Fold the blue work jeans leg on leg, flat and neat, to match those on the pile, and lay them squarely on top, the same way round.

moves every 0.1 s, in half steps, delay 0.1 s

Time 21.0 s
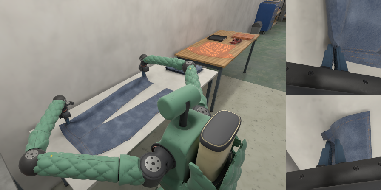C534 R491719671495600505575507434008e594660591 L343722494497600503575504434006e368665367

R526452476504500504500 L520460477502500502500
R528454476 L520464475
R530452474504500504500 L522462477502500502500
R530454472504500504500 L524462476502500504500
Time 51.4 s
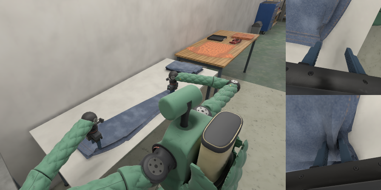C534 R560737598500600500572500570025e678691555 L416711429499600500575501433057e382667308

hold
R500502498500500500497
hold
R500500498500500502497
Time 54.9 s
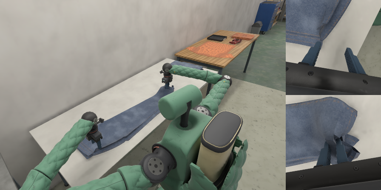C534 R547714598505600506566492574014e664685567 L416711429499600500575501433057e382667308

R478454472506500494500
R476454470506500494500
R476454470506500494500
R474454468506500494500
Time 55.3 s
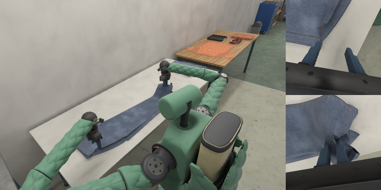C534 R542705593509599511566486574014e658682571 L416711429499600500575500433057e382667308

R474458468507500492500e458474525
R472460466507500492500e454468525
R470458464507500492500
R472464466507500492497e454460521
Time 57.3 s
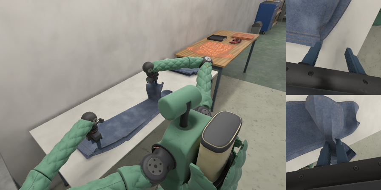C534 R518686566528591531560458568013e624647582 L416711429499600500575501433057e382667308

hold
hold
hold
R502496498502500500500
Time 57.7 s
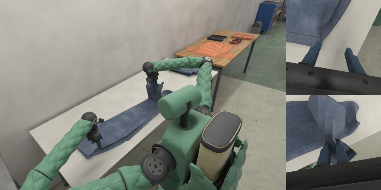C534 R518686566528591531560458568013e624647582 L416711429499600500575501433057e382667308

hold
hold
hold
hold
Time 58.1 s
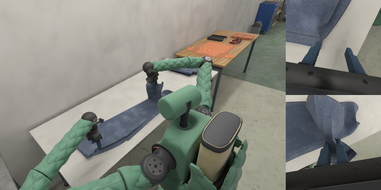C534 R518686566528591532560458567013e623647582 L416711429499600500575501433057e382667308

hold
hold
hold
hold
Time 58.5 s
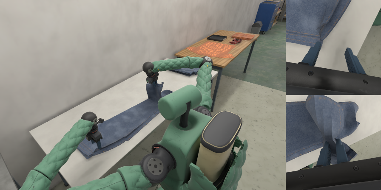C534 R518686566528591532560458567013e623647582 L416711429499600500575501433057e382667308

hold
hold
hold
hold
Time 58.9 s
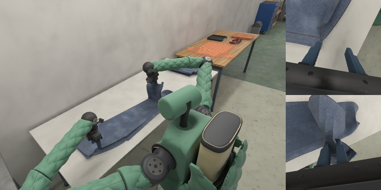C534 R518686566528591532560458567013e623647582 L416711429499600500575501433057e382667308

hold
hold
hold
hold
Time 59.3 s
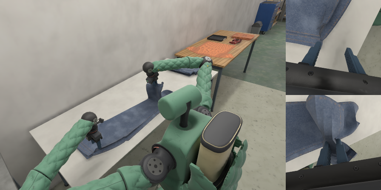C534 R518686566528591532560458567013e623647582 L416711429499600500575501433057e382667308

hold
hold
R493498489502500498500e480476499
R483500479504500496500e466452494
R476502472506500494500e455438491
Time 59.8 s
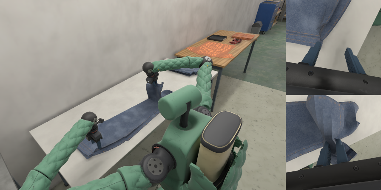C534 R517686565529590532560457567013e622646581 L416711429499600500575501433057e382667308

R474504468506500494500e449436488
R474504466507500492500e443430484
R474508464509500493500e437430482
R472510464511500493500e427440487
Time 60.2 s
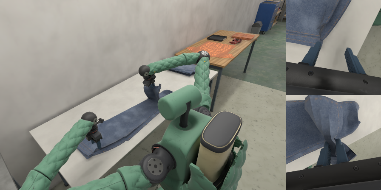C534 R512688559533587536558451565013e613632578 L416711429499600500575500433057e382667308

R471512462509498493497e420456492
R469516462509500493500e418468496
R469520462509500493500e414472494
R470524464509500493500e414478494
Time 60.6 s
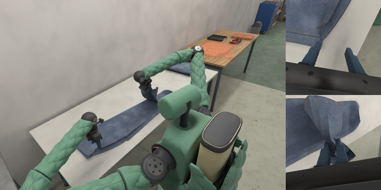C534 R505691551538582543555443561013e598621576 L416711428499600500575500433057e382667308

R470530464509500493500e410480494
R472536464509500493500
R472538464509500493500
R472542464509500493497
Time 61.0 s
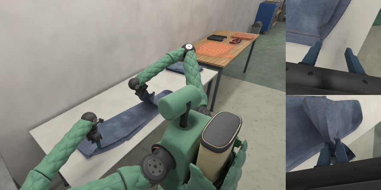C534 R498697544543577548551436557013e580616574 L416711428499600500575501433057e382667308

R472542466509500493500e401498489
R472542466506500494500e403488477
R474540466506500494500e403470459
R476540468506500494500e408478462
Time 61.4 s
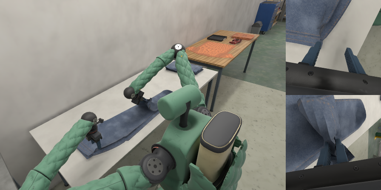C534 R492707536547571552547429553013e561614571 L416711428499600500575500433057e382667308

R478538470506500496497e414500474
R480540473504500496500e423516487
R482540475504500496500
R480536475
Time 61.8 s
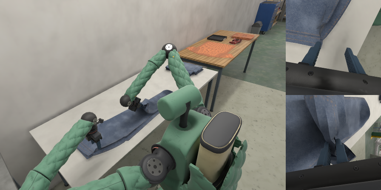C534 R486716530550566556544425549013e543611564 L416711428499600500575501433057e382667308

R480532475502498498497
R484528477
R485526479500500500497
R485520483
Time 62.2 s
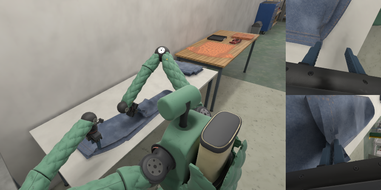C534 R482724524551564557542423548006e531615561 L416711428499600500575501433057e382667308

R487518485e463514489
R495510490
R500502496
R502498500500500500506
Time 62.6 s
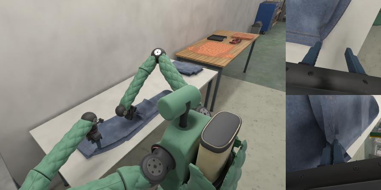C534 R479728521551564557543423548004e525617559 L416711428499600500575501433057e382667308

hold
hold
R504498500500500500506
hold
hold
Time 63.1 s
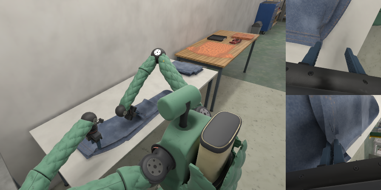C534 R479728521551564557542423548005e525617560 L416711428499600500575501433057e382667308

R502496500
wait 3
R504498500
R504500502
hold
hold
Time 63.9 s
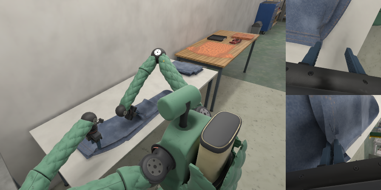C534 R479728522551564557542423548005e525617560 L416711428499600500575501433057e382667308

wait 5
R498496494
R493494487
R489494485
R487496483
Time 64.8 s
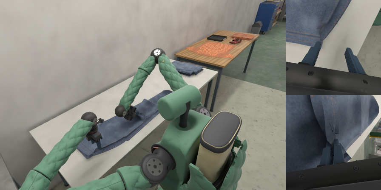C534 R478727520551564557542423548005e524618559 L416711428499600500575501433057e382667308

R489496483
R491496487
R496496494
hold
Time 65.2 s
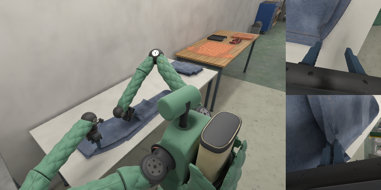C534 R475727517551564557542423548005e521618557 L416711428499600500575501433057e382667308

hold
hold
R500498498500500502510
R498496496498500502515
R498494494498500502500
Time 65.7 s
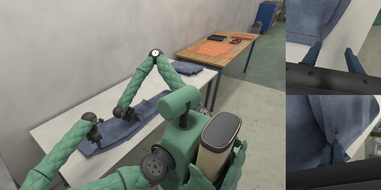C534 R475727517551565557543424548005e520618557 L416711428499600500575501433057e382666308

R496494494498500502520
R497492492
R495490492498500502510
R493490489
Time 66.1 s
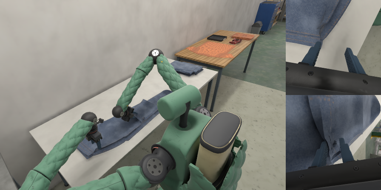C534 R473726515550566556543425549038e520618557 L416711428499600500575501433057e382666308

R493490489498500502504e489498491
R489488485496500504500
R485484479494500506503
R484480475493500508500
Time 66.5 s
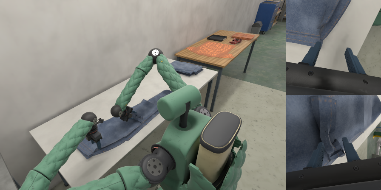C534 R471724512549568554545427551046e520616556 L416711428499600500575501433057e382667308

R482478475493500508504
R485478479494500506500
R491476483494500506500
R499474492491500509500
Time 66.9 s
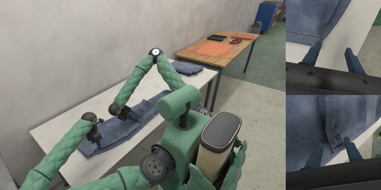C534 R467720507546573551548432555050e520615555 L416711428499600500575501433057e382666308

R506470496487500511500e537494519
R512466501487500511500
R514462501487500513503
R516460501487500511500
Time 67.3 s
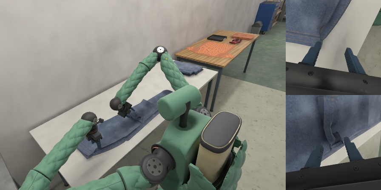C534 R468713507539580545553441560050e528613558 L416711428499600500575501433057e382666308

R518458501487500511504
R518460501487500511500e555498522
R520460501485500511500e557500522
R522462504487500511500
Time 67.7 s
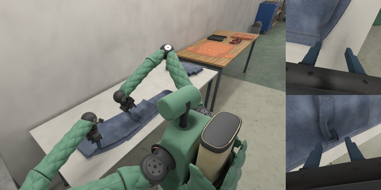C534 R471705507532587536558452566054e541612563 L416711428499600500575500433057e382667308

R522466506487502511500
R522468506487502511503
R522470508489500511500
R524472508489500509500
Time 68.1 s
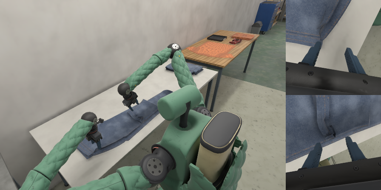C534 R475698508525593528562463569057e555613568 L416711428499600500575501433057e382667308

R525474510489500509500e553512520
R525476514489500509500e553514518
R527476516489500509500
R531478516489500509500
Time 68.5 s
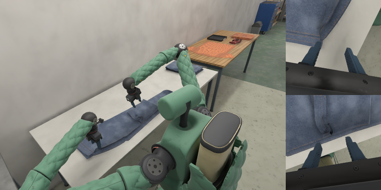C534 R480693510518596520564473572057e568615572 L416711428499600500575501433057e382667308

R533478518489500509500
R535478520491500509500
R537478523491500507503e565528515
R536480525489500507500e569530515
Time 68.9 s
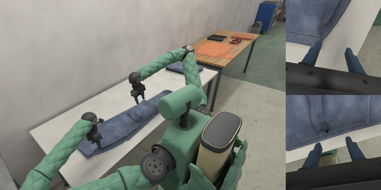C534 R486689515511598513565483574057e582620577 L416711428499600500575501433057e382667308

R536482527489500509500e569536515
R538482529489500509500e571540513
R542484529489500509500e573544511
R542486529491500509500e570546509
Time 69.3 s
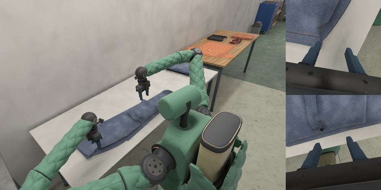C534 R494685520505600505566493575060e599627579 L416711428499600500575501433057e382667308

R540488529491500507500e564544506
R527492518
R510496505498500502500
hold
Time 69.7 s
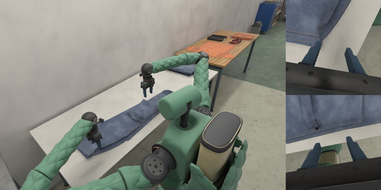C534 R500684525500600500566500575060e613635580 L416711429499600500575501433057e382667308

hold
hold
hold
R504502506 L511492515
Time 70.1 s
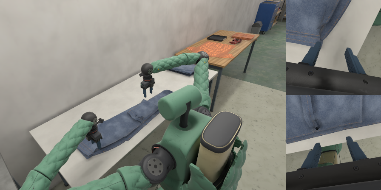C534 R500684525500600500566500575060e613636580 L416711428499600500575500433057e382667308

R503508510498500502497 L518488529500500500504
R505514514496500504500 L525484540e480470557
R505516516496500506500 L527484542e482468563
R505516516496500506497 L531484546e479470569
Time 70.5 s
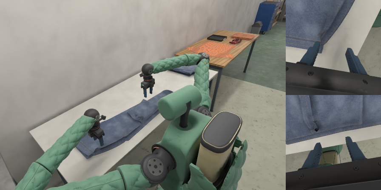C534 R501686527499600498566502575057e615638581 L419709435499600500575500433061e380663315

R505518516496500504500 L533484550500500500505e479470575
R503520516494500504497 L534484555e480468581
R503520518494500506500 L534484557500500500504e482470583
R505522518494500506497 L538486559e484472585
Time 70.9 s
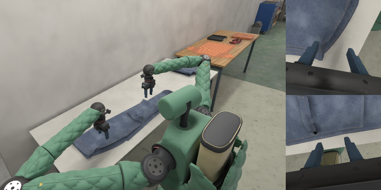C534 R501690531495600494566508575051e619643582 L426706446499600499575500433070e376656329

R505522518496500506500 L542486561500500500503e486470589
R503524518495500508497 L542488563e489472593
R501524516493500508500 L542490563502500500504e494476592
R503526516494500506497 L544494565e495480594
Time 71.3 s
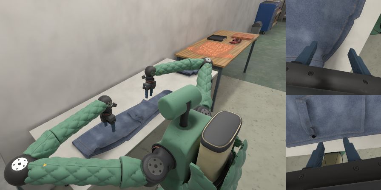C534 R501696536491599490566514574045e625650582 L434704460499600499575500433077e373649348

R501526516494500506500 L545494567502500498503e499480598
R501528516494502506497 L547496567e505480601
R499530514493500508500 L549500570500500500504e505484603
R499530512493500508497 L551502570e511488607
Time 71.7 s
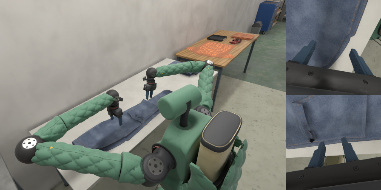C534 R502703540487598485565520573039e629656582 L444704475500600499575500434084e374643368

R499528512493500508500 L551502572502500500503e513490603
R497530512491500507497 L551504572e517492601
R497528514491500507500 L549506570502500500504e521494600
R497530514493500508497 L549508568e523498596
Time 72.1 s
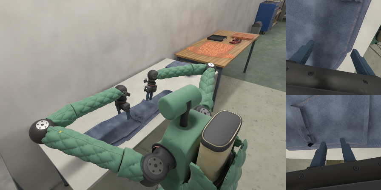C534 R501710543481596479564528572033e634662582 L455705491499600499575500434091e377639390

R497530512493500508500 L551510568500500500503e525502598
R497530510491500507497 L548510563e526504590
R497530510491500507500 L546512559502502498503e526506582
R498528506493500508497 L544512553
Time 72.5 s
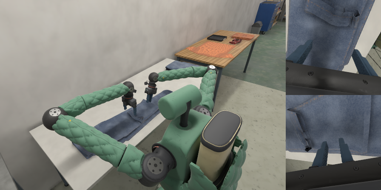C534 R500717546476593473562536570027e637668581 L466708506499600499575500433097e383638410

R500528502494500506500 L543514551502500500500
R500526500496500504497 L539514545
R500526500496502504500 L537516541500500500504
R500524498498502502497 L532524534e522516556
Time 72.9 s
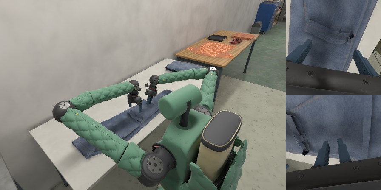C534 R500724547473591469560541568021e640672581 L475711517499600499574500433101e388639425

R500522498 L528532532e520518552
R498520496502500500497 L526538526e517524547
R500520496 L525540522502500500503e515528543
R500518498500500500497 L521538519e513528539
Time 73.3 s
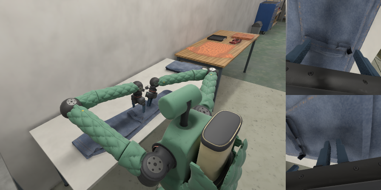C534 R500729547472591469561542568015e640673581 L481719524499600499574500433104e393642435

R500514498 L519532517e514524535
R500506498500500502497 L509518509
L502504500
hold
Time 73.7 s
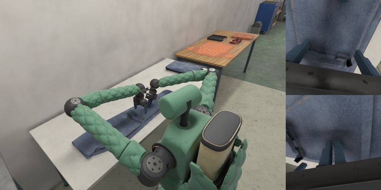C534 R500732548471590468560543567007e640674581 L483725527499600500574500433104e395645441

hold
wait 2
R500498496
R498498496
R498496496
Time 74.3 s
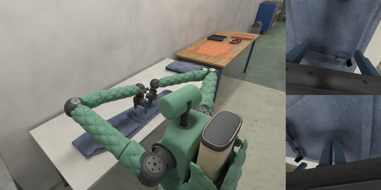C534 R500732547471590468560543567007e640675581 L484725527499600500574500433104e395645441

hold
hold
hold
R500500498
R498506496
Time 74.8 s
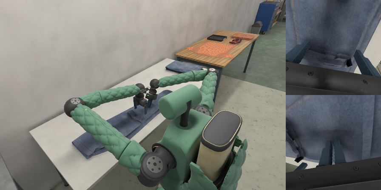C534 R500732547471590468560543567007e640674581 L484725527499600500574500433104e395645441

R498512496
R498514496
R498510496
hold
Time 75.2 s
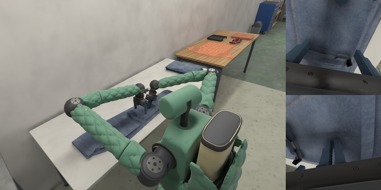C534 R500735547472590468560543567007e640675581 L484725527499600500574500433104e395645441

hold
R500502498
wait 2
L500512498
L500526498
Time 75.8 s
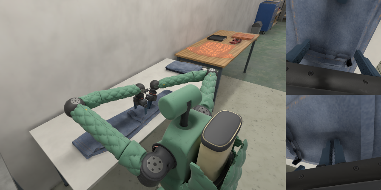C534 R500735547471591468560543568007e640675581 L483725527499600500574500433104e395645441

L500530498
L500526498
R500500496 L500524496
L497522492
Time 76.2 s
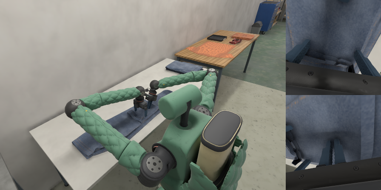C534 R500735547471590468560543567007e640675581 L483732527499600500574500433104e395649442

L489516485
L483508479e489508487
L480502477e485504481
L480498475e487502481
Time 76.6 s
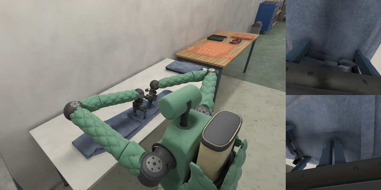C534 R500735547471590468560543568007e640675581 L481735524499600500574500433104e393650440

L480498475
L480498475
L478498474
L478498472
